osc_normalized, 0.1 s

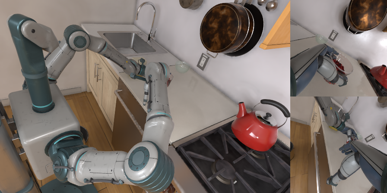R 470 -76 1041, 0 1 -100, 74 67 0, 93, tips 15 -10 122, 21 103 119, 4 105 123, -13 105 119, -28 101 98. L 707 27 1019, 37 -89 -27, -93 -35 -10, 76, tips 12 -4 122, 21 -98 121, 4 -91 123, -12 -92 120, -28 -92 103. Camera -7 -510 1539, 58 53 -62, 77 -61 19

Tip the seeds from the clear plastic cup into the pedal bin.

[0.000, 0.000, 0.000, 0.000, 0.000, 0.000, -1.00, 0.000, 0.000, 0.000, 0.000, 0.000, 0.000, 0.000, 0.000, 0.000, 0.000, 0.000, 0.000, 0.000, 0.000, 0.000, -0.088, 0.113, 0.013, 0.000, 0.000, 0.000, -0.31, 0.000, 0.000, 0.000, 0.000, 0.000, 0.000, 0.000, 0.000, 0.000, 0.000, 0.000, 0.000, 0.000, 0.000, 0.000]
